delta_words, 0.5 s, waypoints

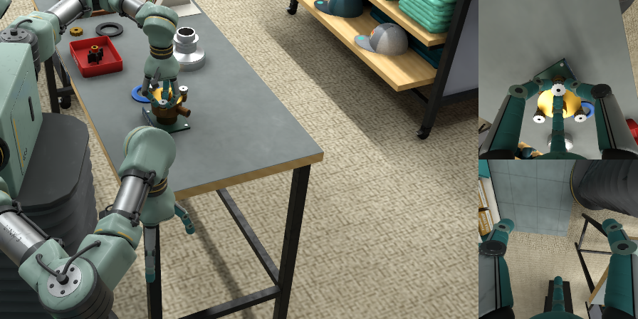R -118 972 894, 0 100 0, -3 0 100, 142, tips 0 -82 147, 71 41 147, -71 41 147. L -153 1055 1494, 0 100 1, -92 0 -39, 22, tips 0 19 147, 16 -10 147, -17 -10 147. Base. Camera 1162, 3 64 77, 100 -5 0

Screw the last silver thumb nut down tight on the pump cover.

R right 0 tipaway 0 L up 3 ccw 72 open 4t500502500i502499500m499500500 B500500500
